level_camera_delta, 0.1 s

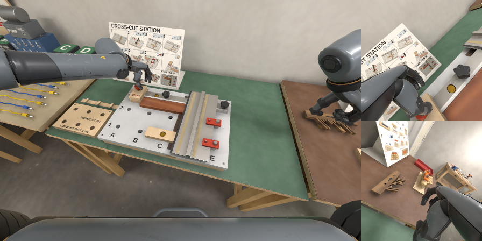R 469 353 276, 0 100 -1, 92 -1 -39, 22, tips 17 20 108, 26 73 109, 6 44 75, -13 40 67. L -177 431 550, 1 100 0, -43 0 -90, 42, tips 19 -17 124, 26 -76 125, 6 -76 125, -13 -40 67. Base. Head 0 53. Camera 547, 0 80 60, 100 0 0

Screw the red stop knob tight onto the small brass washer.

R498499501500500500500t500499500i501500499m500500500r500500499 L469500502500500500499t498500500i500500500m500501500r500500500 B500500499 E501500
